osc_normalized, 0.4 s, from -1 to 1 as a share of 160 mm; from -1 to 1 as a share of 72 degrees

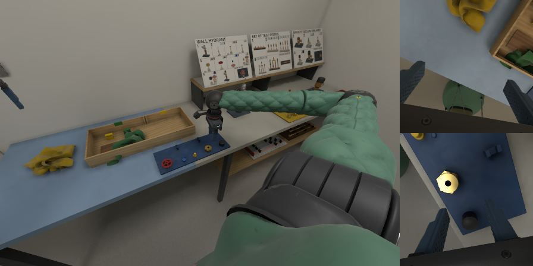R 517 -507 873, 0 -1 -100, 90 -44 0, 50. L 858 159 1146, 0 0 -100, 0 -100 0, 110. Head -42 41. Camera 124 -59 1409, 56 -50 -66, -67 -74 0

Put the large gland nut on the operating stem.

[-0.043, 0.167, -0.088, 0.008, 0.000, 0.016, 0.10, -0.002, 0.002, 0.002, 0.000, 0.000, 0.001, -1.00, 0.000, 0.000]
